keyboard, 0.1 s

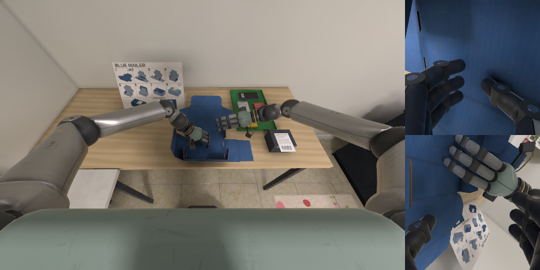R 100 547 433, -90 44 5, -38 -71 -59, 93, tips 0 -56 145, 23 55 147, 0 55 147, -23 55 147. L 7 668 391, 50 87 0, -87 50 4, 20, tips 0 20 144, 23 -18 146, 0 -18 147, -23 -18 147. Base. Head 0 56. Camera 697, 0 83 56, 100 0 0

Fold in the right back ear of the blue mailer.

R> a1 w9 k4 e2 l1 L> z11
